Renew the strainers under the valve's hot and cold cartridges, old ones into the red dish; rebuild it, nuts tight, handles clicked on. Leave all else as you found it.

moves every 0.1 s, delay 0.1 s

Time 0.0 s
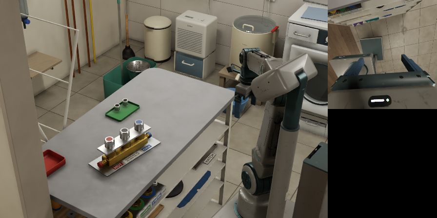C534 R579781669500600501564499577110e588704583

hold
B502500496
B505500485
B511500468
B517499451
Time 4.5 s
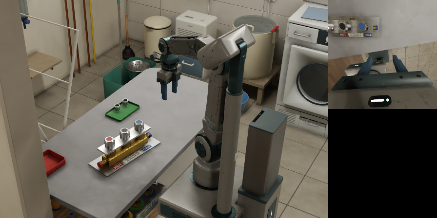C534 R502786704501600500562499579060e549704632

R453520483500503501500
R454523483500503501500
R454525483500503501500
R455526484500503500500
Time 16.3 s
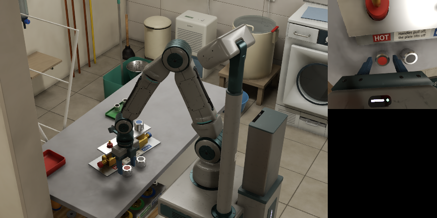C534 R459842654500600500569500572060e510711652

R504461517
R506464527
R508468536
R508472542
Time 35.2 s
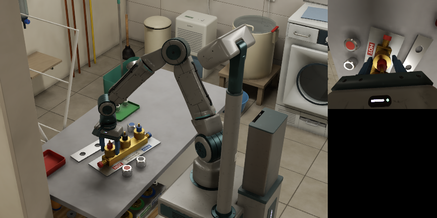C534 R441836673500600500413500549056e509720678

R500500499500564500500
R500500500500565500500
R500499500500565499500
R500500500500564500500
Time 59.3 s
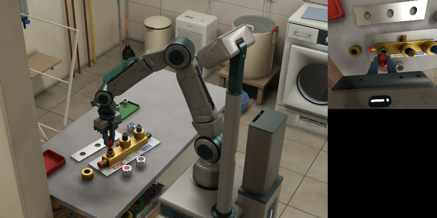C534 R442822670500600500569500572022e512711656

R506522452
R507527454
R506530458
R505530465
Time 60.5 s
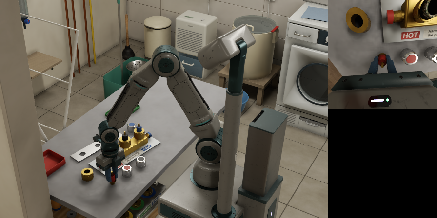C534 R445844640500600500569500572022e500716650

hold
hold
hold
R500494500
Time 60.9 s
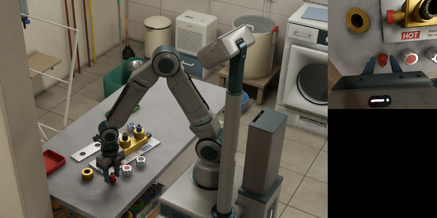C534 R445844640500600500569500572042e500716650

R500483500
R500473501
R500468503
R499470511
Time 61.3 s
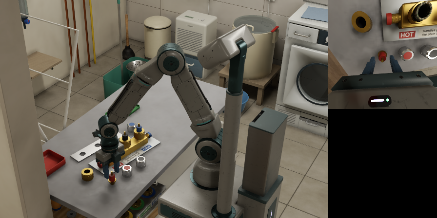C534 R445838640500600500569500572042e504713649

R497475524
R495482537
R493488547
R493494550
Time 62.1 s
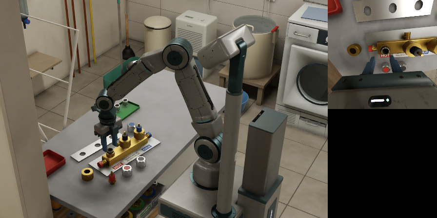C534 R442827670500600500569500572042e510712657

hold
R500501502
hold
hold
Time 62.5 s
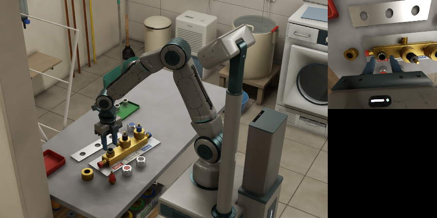C534 R442829673500600500569500572042e509713660

R499506500
R500512499
R500514499
R500511500
R500506500
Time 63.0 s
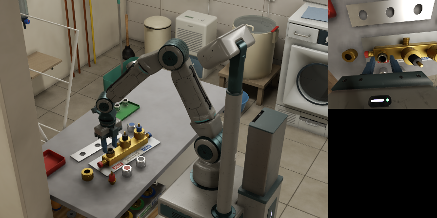C534 R441832673500600500569500572042e506715660

hold
R500500500
hold
hold
R500500500500500500480
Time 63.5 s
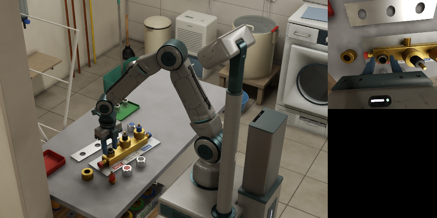C534 R441834673500600500569500572042e505715661

hold
hold
hold
R500495500500501500496
R500486500
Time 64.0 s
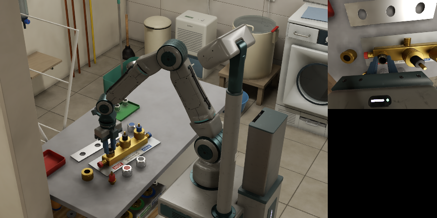C534 R441834673500600500569500572026e505715661

R499478500
R497475500
R486479500
R471489500e487508508
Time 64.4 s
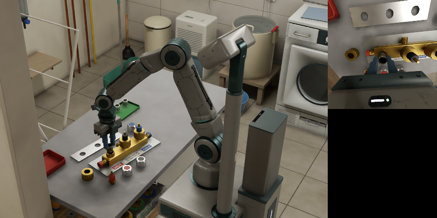C534 R441827673500600500570500572026e509713659

R457498500
R450503501
R447504499
R446505499500499501500
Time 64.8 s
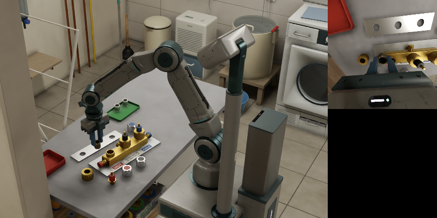C534 R429824673501600500570500572026e500718663

R445507499
R446507500
R446508500
R446509500
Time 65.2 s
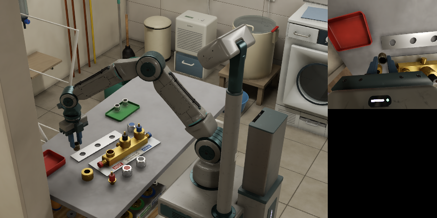C534 R404827673500600500569500572026e484731665

R447511500
R449512499
R457512500500500501500
R468512500
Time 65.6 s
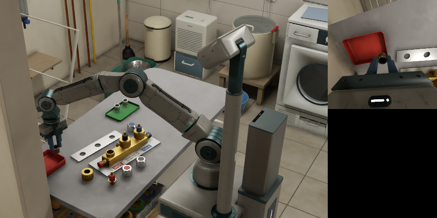C534 R383831673501600500569500572026e468749664

R480509501
hold
R498501500
hold
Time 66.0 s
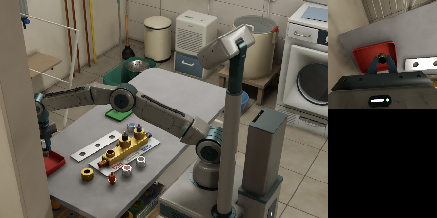C534 R374835673500600500569500572026e460762662

hold
R500510500
R500519500
R500523500
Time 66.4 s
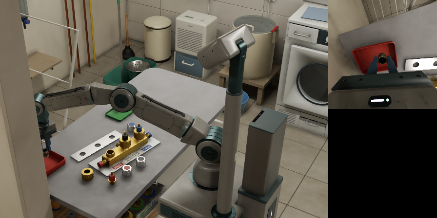C534 R374836673500600500569500572026e460762662

R500518501
R500510500
hold
R500500500
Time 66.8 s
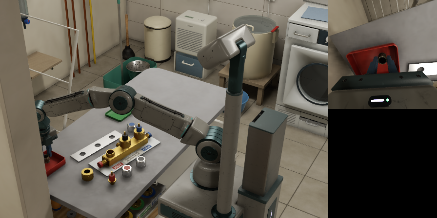C534 R374843673500600500569500572026e459764663

hold
hold
R500500500500500500516
hold
hold
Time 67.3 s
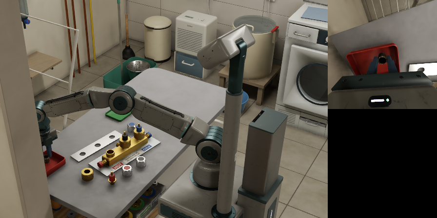C534 R374844673500600500569500572035e459764663

hold
R501494501
R503484503
R508477512
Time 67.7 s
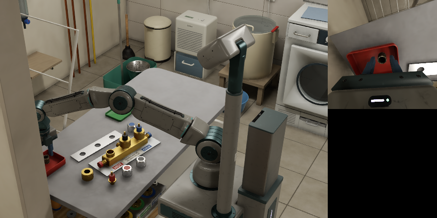C534 R374842673500600500569500572042e459764663

R517477525
R525482538
R530487545
R531492547
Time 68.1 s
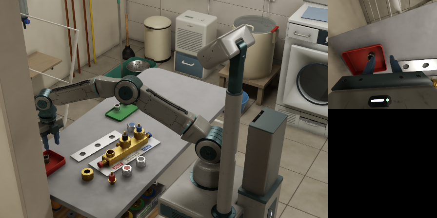C534 R381834684500600500569500572042e465756667

R531495548e523484528
R532496549
R533497549
R533499548
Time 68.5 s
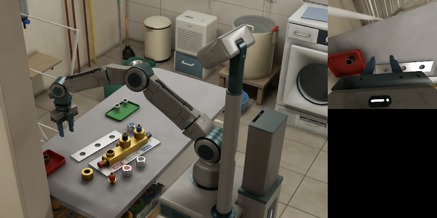C534 R394832704500600500569500572042e475748678

R532500548
R532501549
R532501549
R532501549
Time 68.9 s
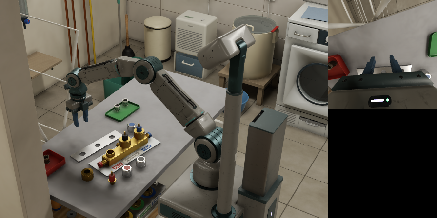C534 R408832723500600500569500572042e483745686

R532502549
R532503549
R531504549
R531504548
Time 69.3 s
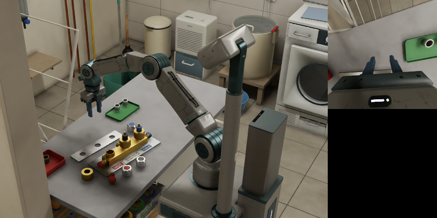C534 R421833743500600500569500572042e490746695

R532505548
R531506548e517515525
R531507547e516518525
R527509541e512518521
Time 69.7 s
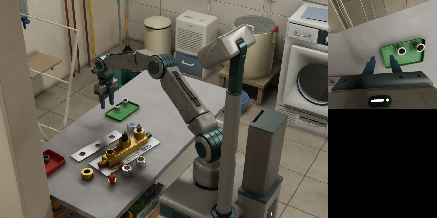C534 R434835762500600500569500572042e496750704

R520509531500500500500e507516514
R512507519
R506504509
hold
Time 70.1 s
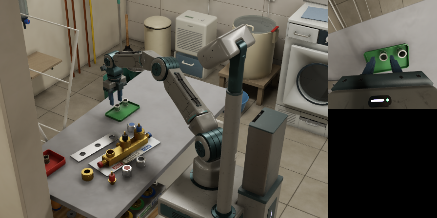C534 R442838773500600500569500572042e500757711

hold
hold
hold
R502506499
R503511498
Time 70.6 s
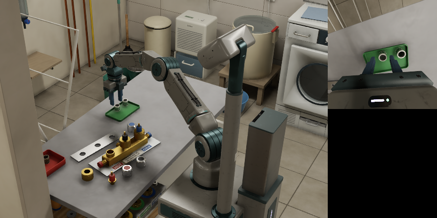C534 R442838773500600500569500572042e500757711

R503514498
R501511499
R501507499
hold
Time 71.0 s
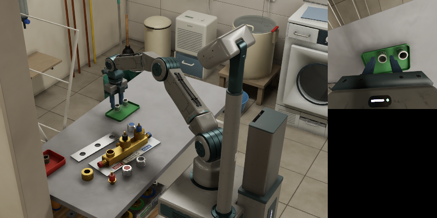C534 R443843773500600500569500572042e500758711

hold
hold
hold
R499500500500500501480
hold
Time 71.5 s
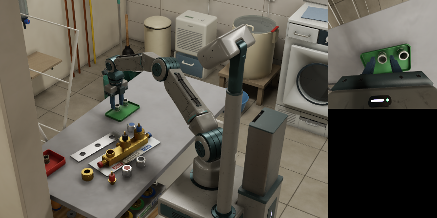C534 R443844773500600500569500572042e500758711

hold
hold
R501496496
R501490489
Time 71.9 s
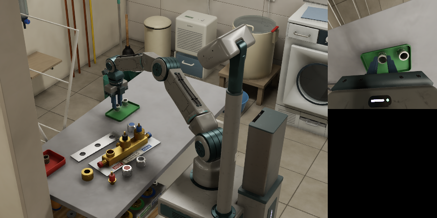C534 R443844773499600500569500572025e501758711

R500485477
R500484462
R500485451500500499500
R501485445
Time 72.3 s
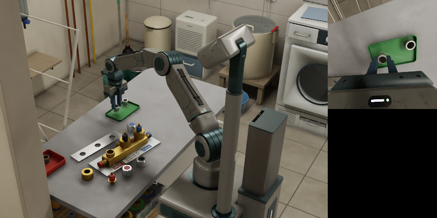C534 R443838762499600500569500572025e503748707

R501487443
R501489443
R500490443
R500491443
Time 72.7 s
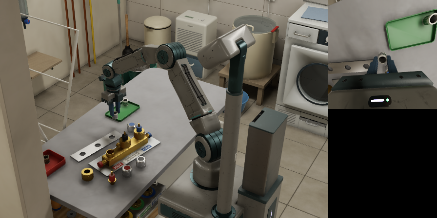C534 R442833739500600500569500572025e505733694

R501491442
R501492442
R501492443
R500493443
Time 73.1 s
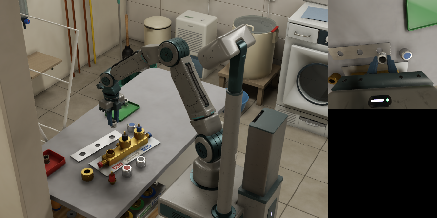C534 R442830715500600500569500572025e507723682

R500494442
R500495442
R501496444
R501497445e504490479
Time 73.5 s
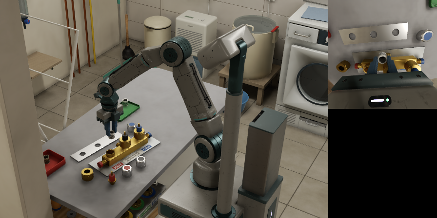C534 R442828695499600500569500572025e509716670

R501500452e502493483
R500503463e500497488
R500504477500500500500e498499492
R500502489e499500497
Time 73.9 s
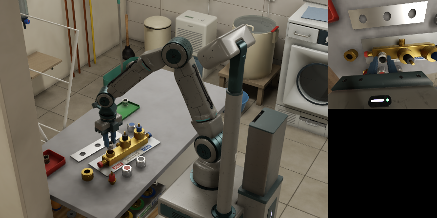C534 R442828674500600500569501572025e510713662

hold
hold
hold
R499504501
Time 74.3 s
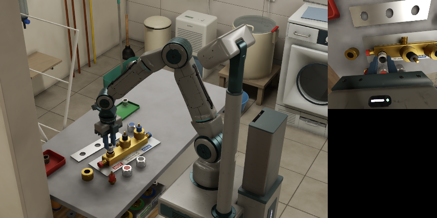C534 R442828673499600500569501572025e510713661

R499508501
R499511501
R500511500
R499513501
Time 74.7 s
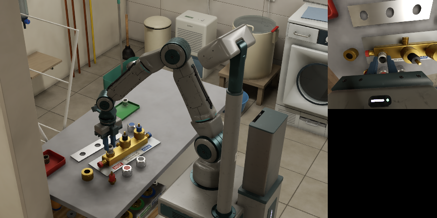C534 R442830673500600500569500572026e508714662

R500510501
R500505501
hold
hold
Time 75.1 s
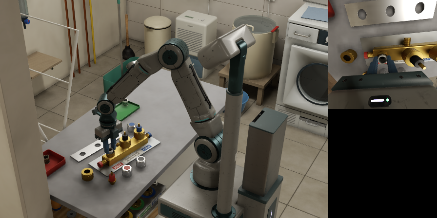C534 R442834673499600500569501572025e506715663

R500500500
hold
hold
hold
R500500500500500500537
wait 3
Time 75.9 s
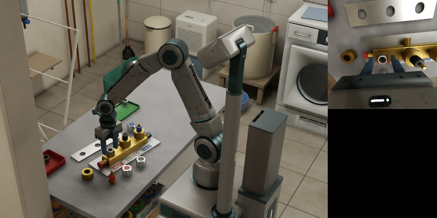C534 R442834673499600500569501572050e507715663

R500496501500504500500
R500487501500514500500
R501477502500528500500
R505470505500543499500
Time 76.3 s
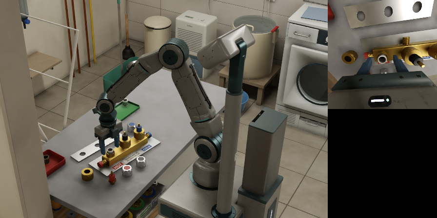C534 R441832673499600500575501566062e508715662

R510468511500552499500
R517468518500556500500
R524472525500557500500
R529477531500558499500
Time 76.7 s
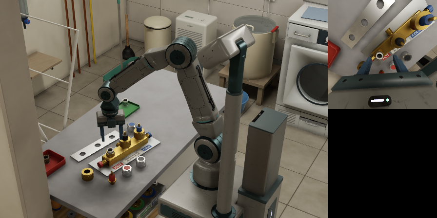C534 R445819677500600500600500506062e515710655

R532484535500558499500
R534490537500557499500
R535497536500557500500
R533503535500557499500
